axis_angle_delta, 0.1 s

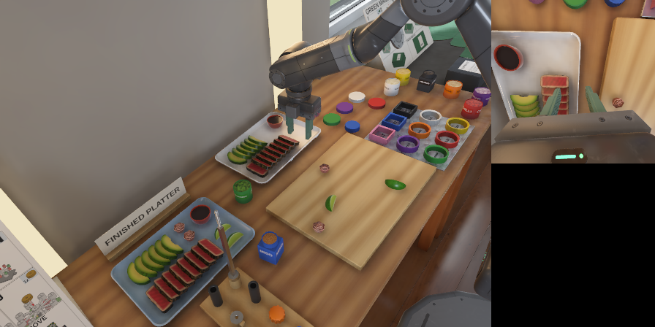R 690 -37 72, 1 0 -100, -100 -6 -1, 47. Base. Camera 245 641 693, 53 -52 -67, -77 -63 -12

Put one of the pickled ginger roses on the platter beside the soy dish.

position: -5.1 2.4 -0.1; rotation: 0.05 0.16 0.99 2.0; gripper: 4.4
base: 0.0 0.0 0.0
